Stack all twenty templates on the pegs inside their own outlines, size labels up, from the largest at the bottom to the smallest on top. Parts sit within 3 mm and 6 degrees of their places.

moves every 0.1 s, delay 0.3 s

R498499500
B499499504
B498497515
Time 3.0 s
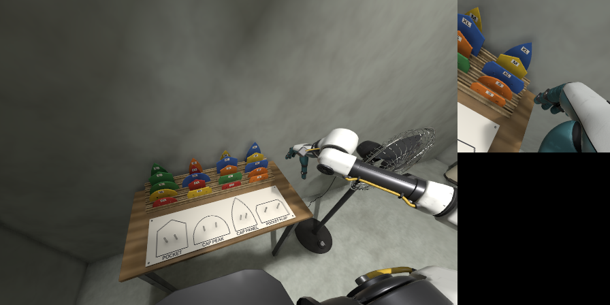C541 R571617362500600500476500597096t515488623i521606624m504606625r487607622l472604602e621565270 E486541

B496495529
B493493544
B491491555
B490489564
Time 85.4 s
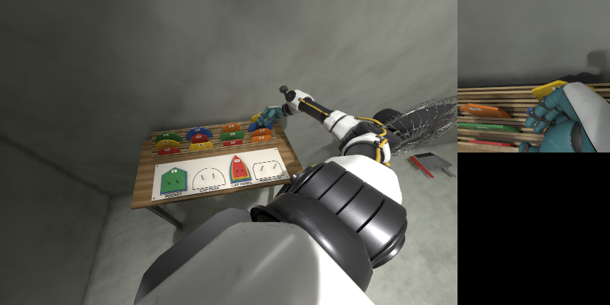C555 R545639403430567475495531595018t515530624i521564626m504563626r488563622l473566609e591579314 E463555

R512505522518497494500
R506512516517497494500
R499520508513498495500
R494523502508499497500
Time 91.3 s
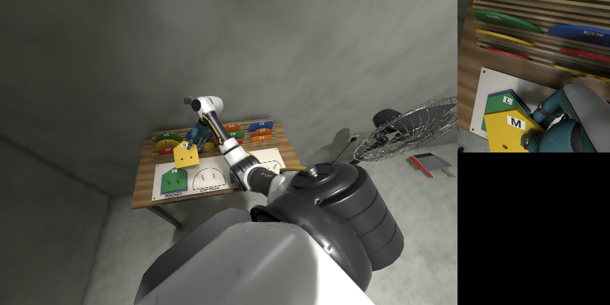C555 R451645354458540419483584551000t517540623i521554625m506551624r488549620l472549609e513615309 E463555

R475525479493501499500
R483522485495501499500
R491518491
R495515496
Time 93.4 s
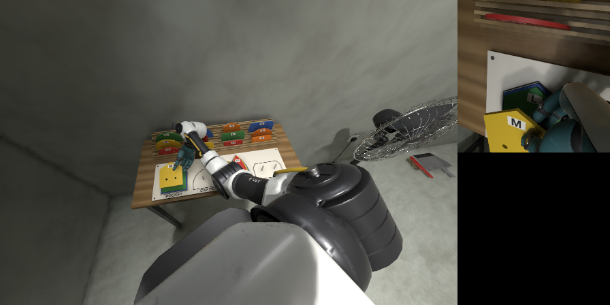C555 R435665342454528416486591539000t517539623i522554625m504551625r488549621l472549609e502614303 E463555

R500506498505500501500
R500505497507500501500
R500504497507500501500
R500502498505500501500
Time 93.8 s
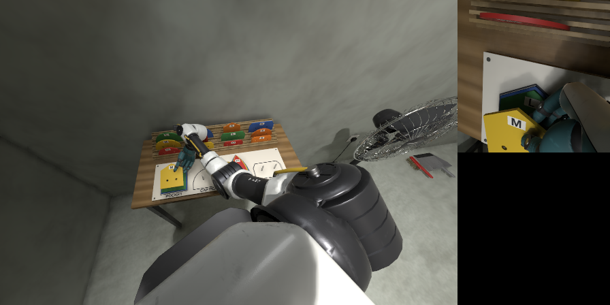C555 R436669342454531417485590541000t516539623i522554625m505552625r488549621l472549609e502615302 E463555

hold
R500499499
hold
hold
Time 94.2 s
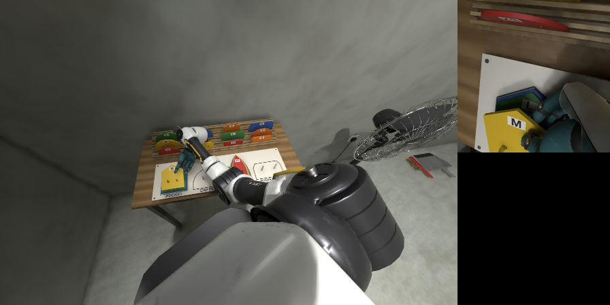C555 R436670342454536419484587547000t516539623i522554625m505552625r488549621l472549609e503617300 E463555

hold
Rt499529486i498480490m499493496
Rt499510496i499493497m500498499r500499499
Rt500499500i500501500m500501500r500501500l500501500
Rt500497500i501503500m501503500r500504500l500504500
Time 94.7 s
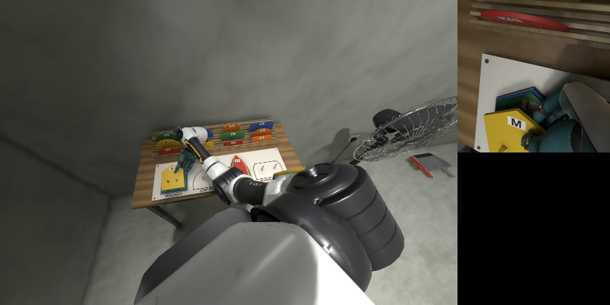C555 R436671342454536419484587547000t516539623i521554625m505552625r488549621l472549609e503617300 E463555

Rt500495500i501505500m501505500r500505500l500505500
Rt499492500i500509499m500511500r500508500l500516501
Ri500509499m499509500r500510500l500513500
Rt499497500r500510501l500508500
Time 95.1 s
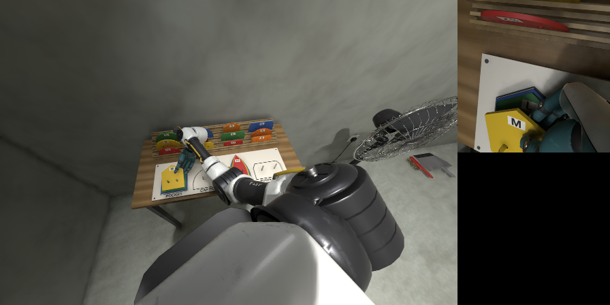C555 R436671342454536419484587547003t517537624i521557626m505554625r488551621l472551609e503617300 E463555

R501500501i500501500m499505501r499508501l501503499
R503500515t499501501i500498501r499509502
R506498529m499504502r499509502
R509492529501501499500r499510502l500501500
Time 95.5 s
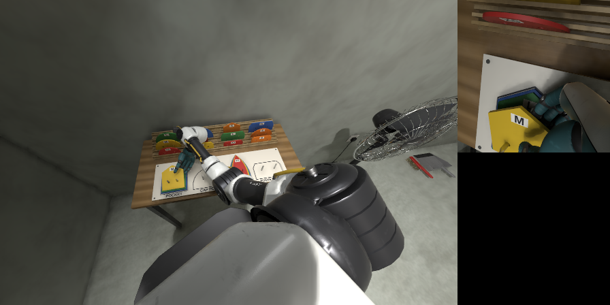C555 R435670342454536419484586548018t516530624i522566625m505561624r488558620l472564610e502617300 E463555

R510483520503501499500m500501501r500502500
R514474507506500499500m500499500r500497500
R519465500509500499500m500498499r500496499
R525460500512500500500
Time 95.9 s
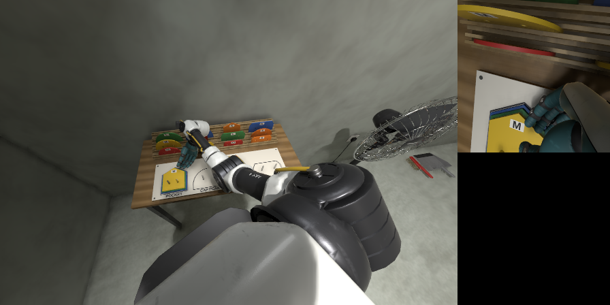C555 R439668352453537420485586549018t515531625i521563626m504565626r487568622l473566609e503612307 E463555

R532458507515500500500
R538461517516500501500
R541466524517500502500
R542472530518500502500
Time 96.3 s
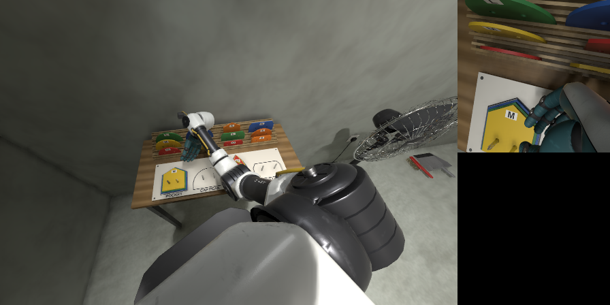C555 R448653355454550427486577562017t515531625i521563626m504563625r487564621l473566609e512619303 E463555

R542476532518500502500
R543479534518501503500
R544482534518501503500
R545485534519501503500
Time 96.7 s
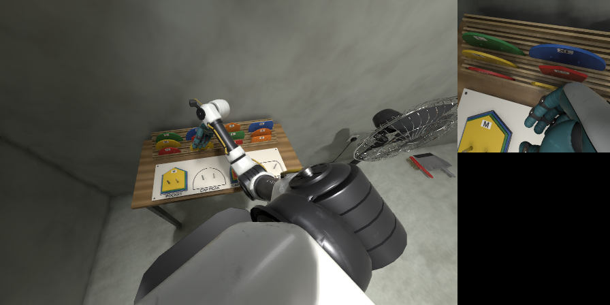C555 R465643367452566442484559579017t515531625i521563626m504563625r487564621l473566609e528620306 E463555

R544488534519502503500
R545492533519502503500
R546495533520503503500
R546501532520503503500
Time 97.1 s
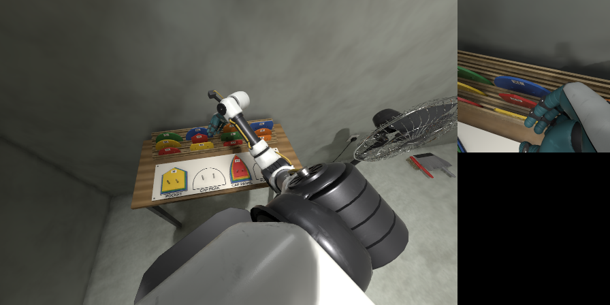C555 R482638382448576461484536592017t515531625i521563626m504563625r487564621l473566609e549616310 E463555

R545507531520503503500
R543515531518503503500
R537521528516503502500
R524525520512502501500
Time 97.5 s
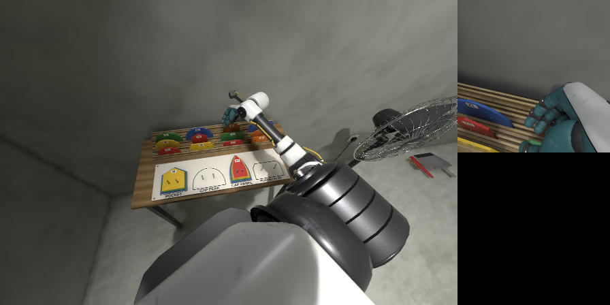C555 R500638396444582484486509599017t515531625i521563626m504563625r487564621l473566609e570608309 E463555

R509526510507502501500
R498525503
R493521499501501500500
R493516498
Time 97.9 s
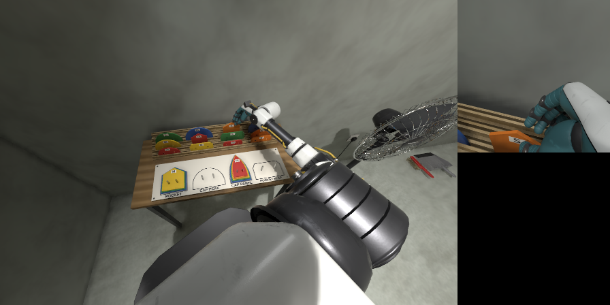C555 R511648406442582499488492599017t515531625i521563626m504563625r487564621l473566609e573608306 E463555

R494512498
hold
hold
hold
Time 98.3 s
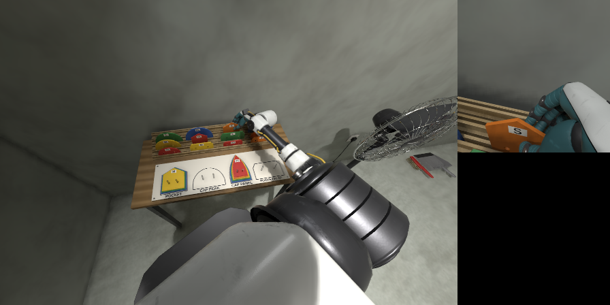C555 R509656406442581501489492599017t515531625i521563626m504563625r487564621l473566609e568612305 E463555

Rt500506500i500494500m500495500r500496500l500495500
hold
R499499499t500506500i500494500m500495500r500496500l500495500
Rt500506500i499493500m500495500r500496500l500495500
Rt500505500i500494500m500495500r500496500l500495500
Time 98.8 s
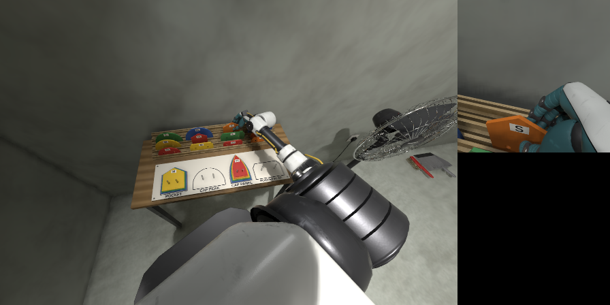C555 R509656406442581501489492599010t515535625i522559626m504560625r487561621l473562609e567613305 E463555

Rt500506500i500494499m500495500r500496500l500495500
R500497499501499500500t500504499i500496499m500499500r500492500l500492500
R500489499505493500500t502520492i499489496m501496498r500492500
R499479499508489500500t504536481i498481491m501492495r501491498
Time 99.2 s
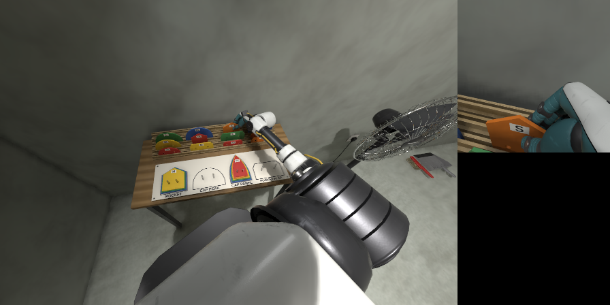C555 R509656406442581501489492599002t515538625i521555627m504556626r487557621l472557609e567613305 E463555

R495467501505491499500t507545472i497474486m501489493
R489458502499496499500t506543473r502493497
R480452502493499498500t505541474i499470485m501489494r501496498
R472452499489499496500
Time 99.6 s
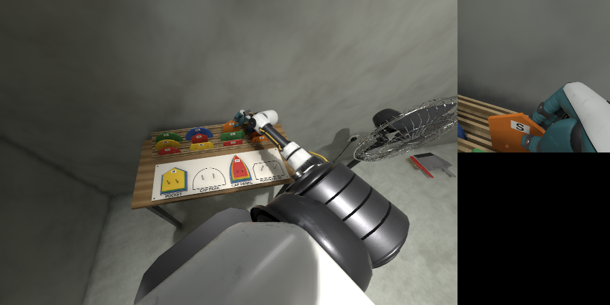C555 R508650406442582500479485597000t516541624i520556627m504554625r487551622l472550609e571609307 E463555

R466457492486499496500m500490495
R464467483484500496500
R462477473482500496500
R461485465481500495500
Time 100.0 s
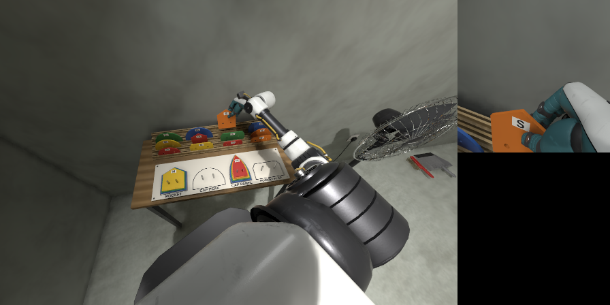C555 R499632405446583488477499597000t517542624i521556627m505554625r488550621l472550609e564607314 E463555

R461493461481500495500
R461499459481500496500
R462504458481500497500t503540475i498469484
R462508458481500497500
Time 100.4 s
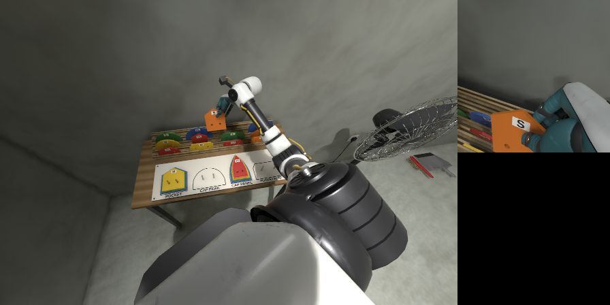C555 R486626394450581470478521595000t517542624i521556627m503553625r488550621l472550609e553609317 E463555

R463512460481500497500
R462514461481500497500
R463517462481500497500
R462519463481500497500
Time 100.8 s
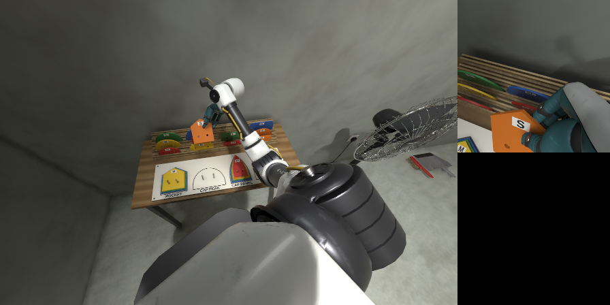C555 R469629375453571448480549585000t517542624i521556627m503553625r488550621l472550609e531615313 E463555

R462523464481500498500
R463526466481500498500
R464529467480500498500
R466530469481501498500
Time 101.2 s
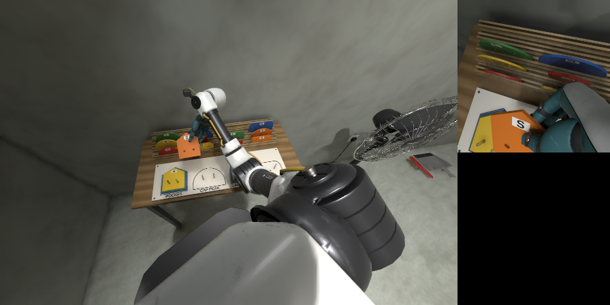C555 R454637360456557431483571569000t517542624i521556627m503553625r488550621l472550609e515617307 E463555

R470533472483501498500t502540476r501496498
R474533476485500498500
R480530483489500498500
R487526489493501499500
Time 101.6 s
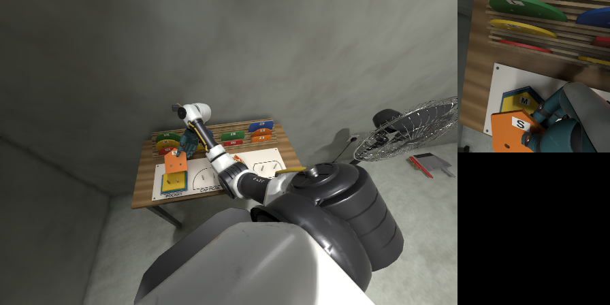C555 R442647349457540419485585550000t517542624i521556627m503553625r488550621l472550609e507616304 E463555

R494521494496501499500
R498515496
R499507498
hold
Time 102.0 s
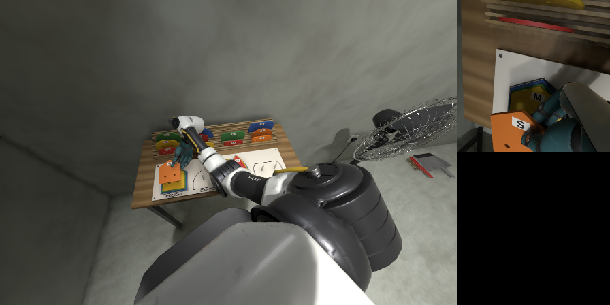C555 R435660342457527414487592536000t516542624i521556627m503553625r488550621l472550609e500612305 E463555

hold
hold
R501501498504500503500
R501503497506500506500t501540476i497469483
R501505497505500505500
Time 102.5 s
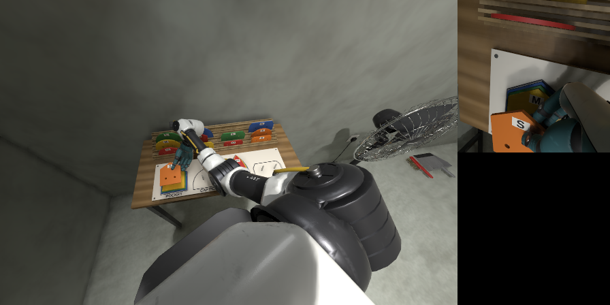C555 R434662342457528414487592536000t516542624i521556627m503553625r488550621l472550609e499612305 E463555

R500505498
R500506499
R500507499
R500505499503500501500
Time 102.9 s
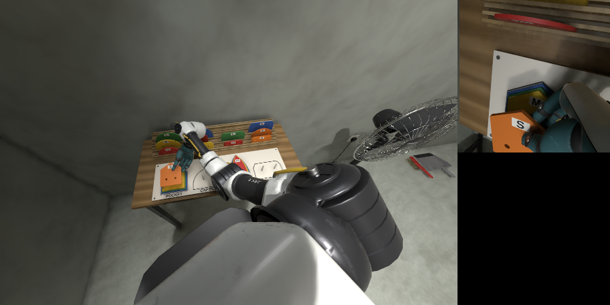C555 R434664342455530416482589541000t516541624i522555627m503553625r488551621l472550609e501615302 E463555

R500504498506500501500
R500503497508500501500
R500503497507500501500t501540476i497470484m501491496
R500501498505500501500
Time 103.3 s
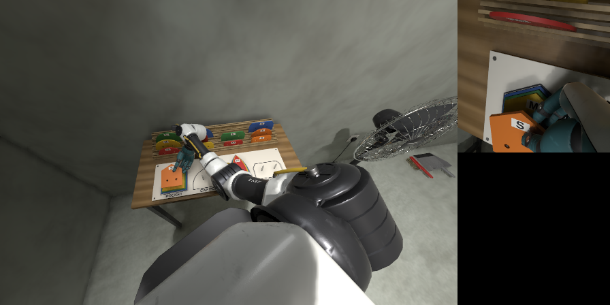C555 R435668342455532416481588543000t516541624i522555627m503553625r488551621l472550609e502616301 E463555

hold
hold
hold
hold
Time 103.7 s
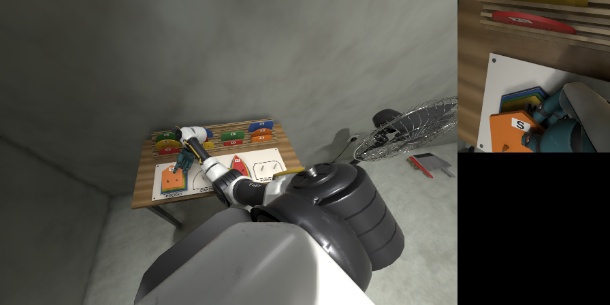C555 R435669341455538419480584550000t516541624i521555627m503553625r488551621l472550609e503618298 E463555

R500500498
hold
R500500498
hold
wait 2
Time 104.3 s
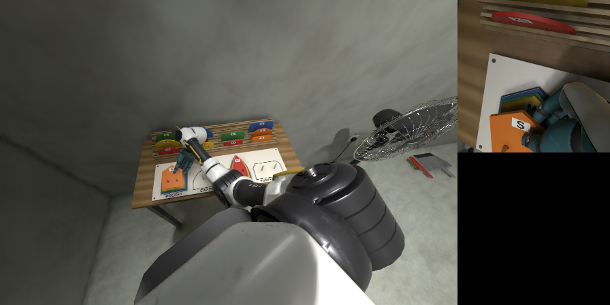C555 R435670341455538419480584550000t516541624i521555627m503553625r488551621l472550609e503618298 E463555

Rt499522491i499484494m501495498r500497499
Rt499500500i500499500m500499500r500499500
Rt500498500i500502500m500502500r500502500l500502500
Rt500496500i499504500m500504500r500505500l500505500
Rt499490499i500511500m500510500r500508500l500512500
Rt499489499i500509498m500512500r499514501l500511500
Rt499493500i500504499m501512500r500513500l500507500
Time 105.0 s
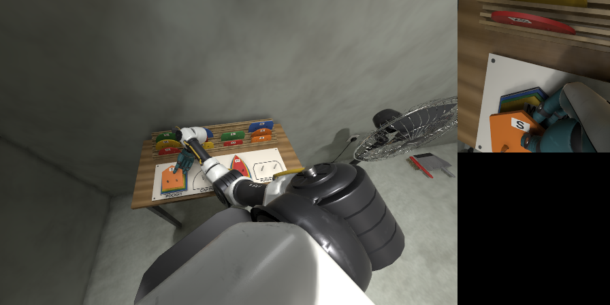C555 R435670341455538419480584550001t516539625i521557627m503554626r488551622l472550609e503618298 E463555

Rt499498500i500499498m501512500l500506500
Ri500497500m501510501r500511501
Rt500501500m500509502r500511502
R502503509r499511502
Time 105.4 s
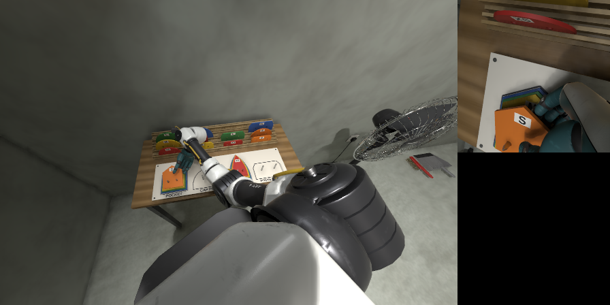C555 R434669342455538420480584551020t515529624i521566626m504562624r488559620l472562609e502618298 E463555

R505502526i500497499r499512502
R508496537501501501500i500497499m499508503
R507487532505502503500i500499499m499506502r499506502
R506475522511503504500m500494500r500496501
